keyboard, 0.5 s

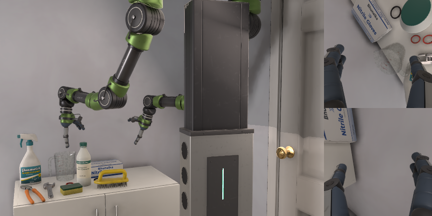R -170 274 1877, -58 54 62, -23 -83 51, 126, tips 0 -75 146, 12 74 147, -12 74 147. L -473 274 1698, 17 86 48, -30 51 -81, 126, tips 0 75 145, 12 -74 147, -12 -74 147. Camera 524, 0 7 100, 100 0 0

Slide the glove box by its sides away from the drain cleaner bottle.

R> a33 r29 s12 i13 q4 j9 L> d48 r23 w72 i9 e9 j1
